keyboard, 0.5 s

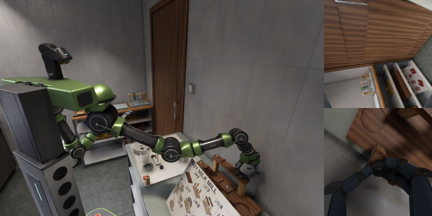R 441 631 628, 0 100 0, -91 0 41, 19, tips 0 -17 143, 12 19 145, -12 18 145. L -304 614 1257, 66 33 67, -26 94 -20, 126, tips 0 103 127, 12 -102 129, -12 -102 129. Base. Camera 805, 0 36 93, 100 1 0

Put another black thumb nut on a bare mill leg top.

R> f1 s1 e36 x15 thumb 0 -6 5 index 0 6 4 middle 0 5 3
